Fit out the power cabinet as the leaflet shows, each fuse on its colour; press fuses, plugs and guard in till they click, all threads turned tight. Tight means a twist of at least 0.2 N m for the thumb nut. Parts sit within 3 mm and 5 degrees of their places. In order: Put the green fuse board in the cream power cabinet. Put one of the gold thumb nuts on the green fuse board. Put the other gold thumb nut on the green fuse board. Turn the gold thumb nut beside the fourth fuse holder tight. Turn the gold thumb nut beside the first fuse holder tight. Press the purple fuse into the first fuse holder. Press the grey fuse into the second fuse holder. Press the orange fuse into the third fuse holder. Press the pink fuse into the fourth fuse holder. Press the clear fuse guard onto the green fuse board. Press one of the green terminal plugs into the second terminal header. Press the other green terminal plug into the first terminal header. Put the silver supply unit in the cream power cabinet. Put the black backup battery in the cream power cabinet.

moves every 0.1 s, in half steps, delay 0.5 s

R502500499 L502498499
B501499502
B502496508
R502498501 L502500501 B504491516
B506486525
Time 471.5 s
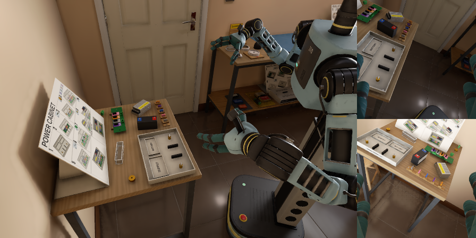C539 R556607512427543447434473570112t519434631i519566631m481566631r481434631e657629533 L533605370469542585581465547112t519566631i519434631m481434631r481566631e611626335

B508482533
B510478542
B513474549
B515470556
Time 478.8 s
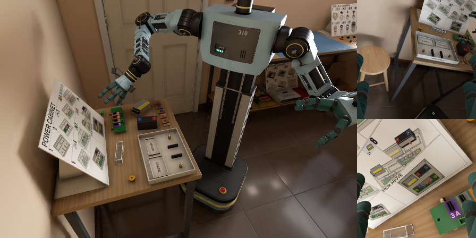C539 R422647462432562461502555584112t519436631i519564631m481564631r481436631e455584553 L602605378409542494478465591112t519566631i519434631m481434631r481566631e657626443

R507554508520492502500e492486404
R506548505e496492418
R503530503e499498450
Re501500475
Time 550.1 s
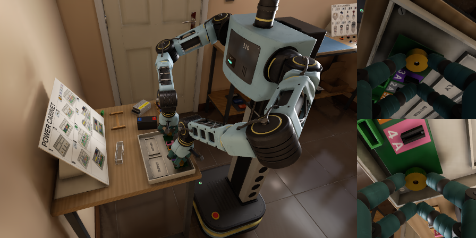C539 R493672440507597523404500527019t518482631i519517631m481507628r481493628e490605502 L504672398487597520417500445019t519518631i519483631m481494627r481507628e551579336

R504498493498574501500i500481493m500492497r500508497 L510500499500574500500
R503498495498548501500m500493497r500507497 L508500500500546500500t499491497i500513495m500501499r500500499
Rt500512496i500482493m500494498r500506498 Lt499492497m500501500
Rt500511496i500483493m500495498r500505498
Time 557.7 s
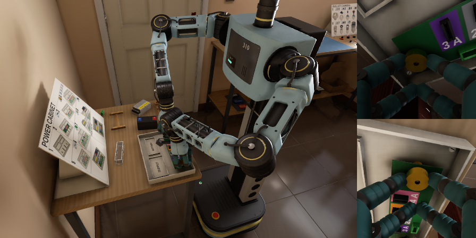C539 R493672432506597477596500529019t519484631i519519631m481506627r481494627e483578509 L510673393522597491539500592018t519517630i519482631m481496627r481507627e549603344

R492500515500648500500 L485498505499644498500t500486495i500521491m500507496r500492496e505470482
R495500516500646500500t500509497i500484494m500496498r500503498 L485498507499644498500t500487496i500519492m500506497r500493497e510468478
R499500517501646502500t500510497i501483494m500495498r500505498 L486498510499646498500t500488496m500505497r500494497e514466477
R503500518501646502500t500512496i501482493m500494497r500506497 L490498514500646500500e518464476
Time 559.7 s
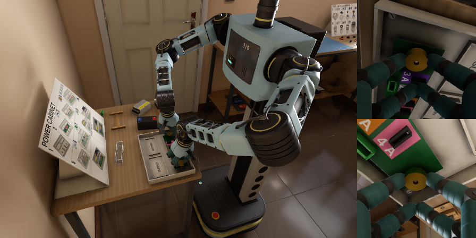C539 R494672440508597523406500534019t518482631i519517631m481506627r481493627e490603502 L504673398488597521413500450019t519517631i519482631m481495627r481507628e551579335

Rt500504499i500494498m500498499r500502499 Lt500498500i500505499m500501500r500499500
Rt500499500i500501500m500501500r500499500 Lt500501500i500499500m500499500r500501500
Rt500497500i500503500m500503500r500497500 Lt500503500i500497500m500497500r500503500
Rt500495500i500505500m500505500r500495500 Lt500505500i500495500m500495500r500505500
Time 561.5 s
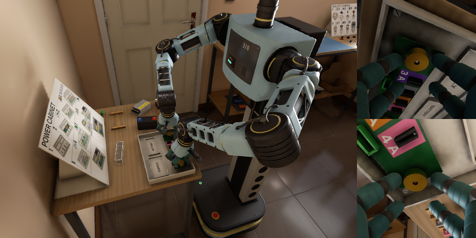C539 R493672439501597524400500506031t519476631i519523631m481523631r481477631e489602501 L503673397482597516431500427032t519524631i519476631m481477631r481523631e552581335

R493500485500354500500e489464518 L509500487500354500500
R497498484500354500500e489464526 L511500488500354500500
R502498485500354500500e490462530 L514498490499354502500
R506498486500356500500e492462530 L517498493498354501500
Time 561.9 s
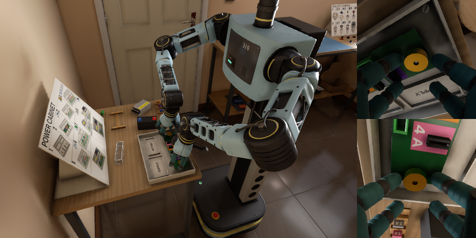C539 R490672438484597519423500436031t519476631i519523631m481523631r481477631e487596501 L502673394476597500499500400032t519524631i519476631m481477631r481524631e551586336

R509498487500356500500e494462527 L518498497498354501500
R513498488500354500500e494460523 L519500501500354500500
R514498490502354499500 L520500502500354500500
R517498493500356500500 L519500507501356502500
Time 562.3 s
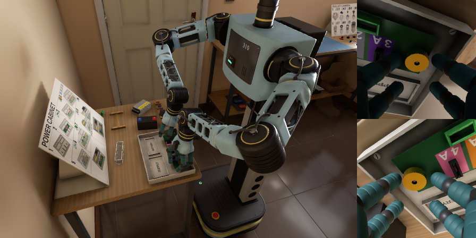C539 R488672435475597500500500400031t519476631i519523631m481523631r481477631e485589505 L503673391485597482576500435032t519524631i519476631m481477631r481524631e548593341

R517498495500362500500 L516500510498364501500e508526506
R516500499499372498500 L514500510498372501500e511522503
R515498500500386500500 L510498512500388500500e512516498
R511498503500402500500 L507498510501402502500e515512495
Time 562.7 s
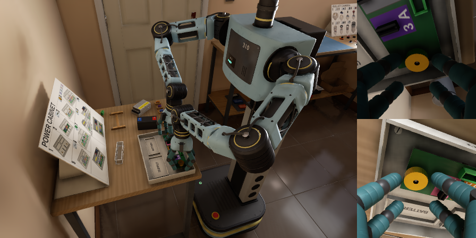C539 R490672432484597482576500435031t519476631i519523631m481523631r481476631e484582509 L506673390504597476599500517032t519524631i519476631m481477631r481524631e547599344

R511498503500424500500 L505500509500424500500
R509498503500444500500 L504500507500444500500
R507500504500466500500 L504500505500468500500
hold
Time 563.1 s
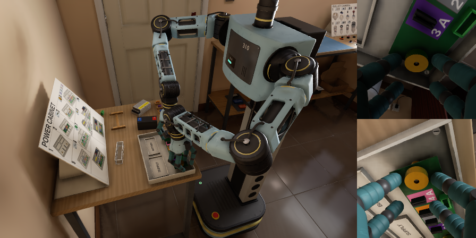C539 R493672431502597476599500510031t519476631i519523631m481523631r481476631e483578508 L509673392520597486556500583032t519524631i519476631m481477631r481524631e549603345

hold
hold
hold
Rt500511500i500488500m500489500r500512500 Lt500488500i500513500m500511500r500488500
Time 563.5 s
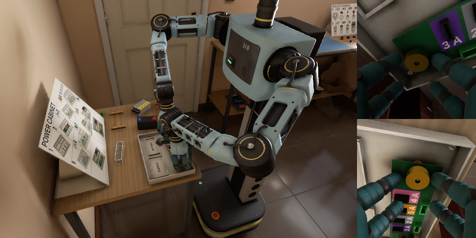C539 R494672432512597480585500552031t519476631i519523631m481523631r481476631e483578508 L510673394524597497514500599032t519524631i519476631m481477631r481524631e551604344

hold
Rt500506500i500494499m500495500r500506499 Lt500496500i500503499m500503500r500496500
Rt500505497i500487494m500491496r500510495 Lt500489495i500519491m500515493r500485493
Rt500517490i500470483m500476486r500524485 Lt500478488i500535479m500529483r500471482
Rt500527484i500458471m500465474r500535474 Lt500471483i500543470m500536474r500464473
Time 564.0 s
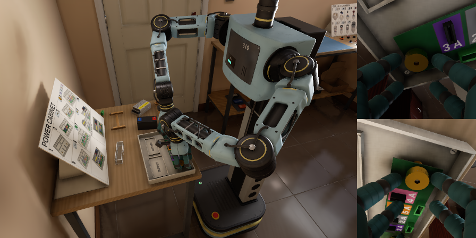C539 R495672432513597480583500555030t519477631i519523631m481523631r481477631e483578508 L510673394524597497511500599031t519523631i519477631m481477631r481523631e551604344

R500498500500506500500m500472479r500527479 L502498501500506500500m500527480r500473479
R498498499500520500500t500528485i500457470m500472479r500528480 L500498500500520500500t499470483i500544469m500529478r500471478
R496498499500540500500m500472480 L499498496500540500500m500529479
R493498498498560501500 L498496494500560500500t500471484
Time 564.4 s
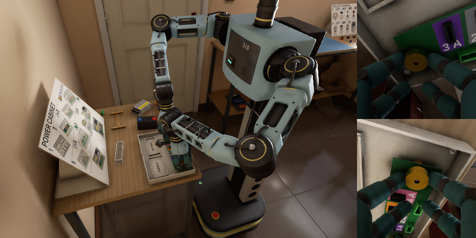C539 R495672432513597480583500555019t519483631i519518631m481511629r481490629e483578508 L510673394524597497511500599019t519517631i519482631m481491628r481508628e551604344

R491498499501580502500e500496500 L498496492500580500500
R489498499501598502500e500500500 L495498491500600500500
R488498502501616502500e501510502 L491498490500616500500
R487498504500632500500e502524499 L489498491501632502500
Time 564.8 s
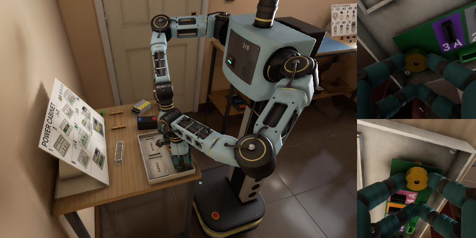C539 R494673432512597479587500550017t519484629i519517631m481505626r481496626e483578508 L510673394524597496517500598017t518516630i519483631m481495626r481505626e551604344

R485498507498642501500e503530495 L486496494500640500500
R486498510500646500500e503534489 L484498496500644500500
R490498514500648500500e505538482 L484498501500644500500
R492498515500648500500e506540477 L482498503500646500500
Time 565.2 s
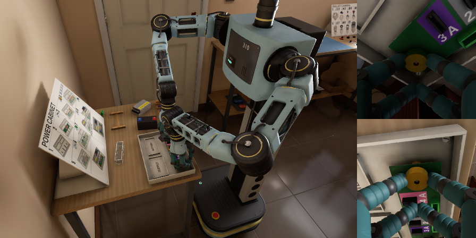C539 R492673431501597476600500504017t519484629i519517631m481506626r481496626e483578508 L509673392519597485562500578017t519516630i519483631m481495626r481505626e548602345

R496498516501648502500e508542470 L483498507500646500500
R501498516501646502500e508538470 L485498511500646500500
R505498515501642502500 L488498514500642500500
R507498515500636500500 L492498515500634500500e513460479
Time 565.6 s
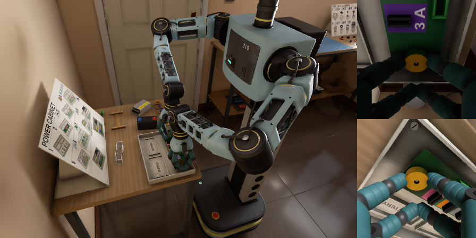C539 R489673433483597483570500429017t519484629i519517631m481506626r481496626e484584507 L506673390502597476600500507017t519516630i519483631m481495626r481505626e547597343

R508498512500622500500 L495498516500622500500e511464482
R509498510500608500500 L498498515500606500500
R511498507500596500500 L500498515500594500500
R510498505500588500500 L502498514500586500500
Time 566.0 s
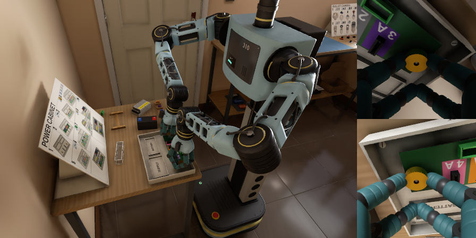C539 R488673437476597505480500402017t519483630i519516631m481506626r481496626e485591503 L503673392481597485562500421017t519517630i519483631m481495626r481505626e550591339

R510498505500584500500e506516494 L503498511500584500500
R511498503500582500500e505512496 L503498511499582498500
R511498501500578500500 L505498511498578499500
R511498501499572498500 L505498511498570501500
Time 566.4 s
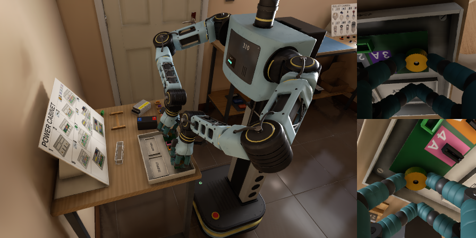C539 R489673439483597518427500431017t518483630i519516631m481506626r481496626e487596501 L502673394475597499506500400017t519516630i519483631m481495626r481505626e552586336

R508498500498554499500 L504496507500552500500
R504498499498532501500 L504498505500530500500
R502498499
hold
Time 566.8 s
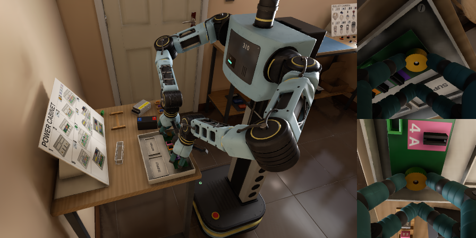C539 R491673440493597524403500475017t518483630i519516631m481506626r481496626e488599500 L502673396478597511457500410017t519516630i519483631m481495626r481505626e552583335

R502498499499500498500
hold
hold
hold
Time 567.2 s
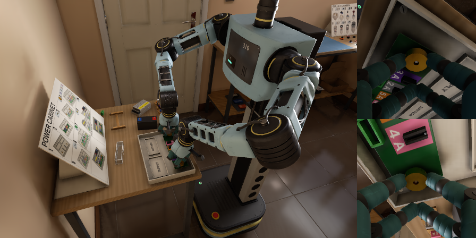C539 R492673440500597524400499504017t518483630i519516631m481506626r481496626e489601501 L503673397482597516433500426017t520516630i519483631m481495626r481505626e552581335

R502498499500514500500 L503498503500510500500
R504498499500530500500 L503498503500518500500
R508498498498550501500 L506498505500532500500
R508498498498562499500 L504498505500538500500
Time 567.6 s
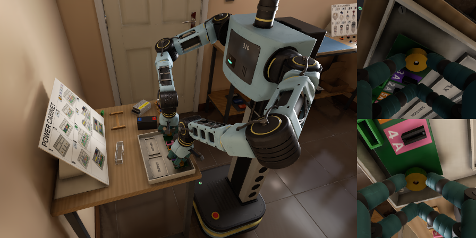C539 R493673440501597525400500504017t518483630i519516631m481506626r481496626e489601501 L503673397482597516433500426017t520516630i519483631m481495626r481505626e552581335

R508498498498556499500 L502498508500536500500e489486505
R506496498499542498500 L502498508500526500500e491490505
R504496499499524498500 Lt498471484i501544468
Li501544468
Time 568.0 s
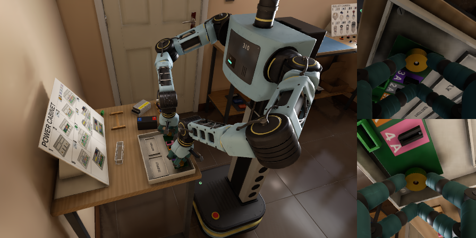C539 R493673440504597524402499518017t518483630i519516631m481506626r481496626e489602501 L503673397484597518427500432017t520516630i519483631m481495626r481505626e552581335

Li501544468
Li501544468
Li501544468
R502498499498502501500 L501498504498504501500i501544468
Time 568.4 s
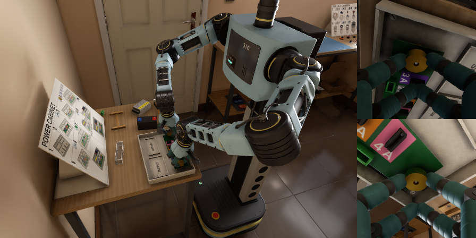C539 R494673439510597522410499544017t518483630i519516631m481506626r481496626e490604502 L504673398487597520416500445017t520516630i519483631m481495626r481505626e551579336

R502498499498512501500 L503498503498514501500i501544468
R503498497498522501500 L504498505501528502500i501544468
R503498497499532498500i499458470 L506498505501538502500i501544468
R503496497499534498500i499458470 L506498505500542500500i501544468
R503496497499526498500i499458470 L505498503500530500500i501544468
Ri499458470 L503498503500518500500i501544468
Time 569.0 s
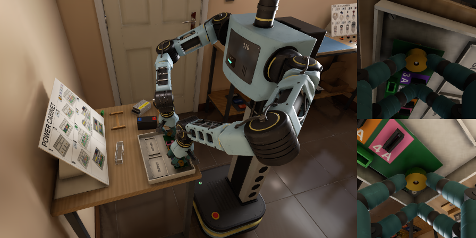C539 R494673439511597522411499546017t518483630i519516631m481506626r481496626e490604502 L504673398487597520415500447017t519516630i519483631m481495626r481505626e551579336

Ri498458470 Li501544468
Ri498458470 Li501544468
R500498500498500501500i498458470 Li501544468
Ri498458470 Li501544468
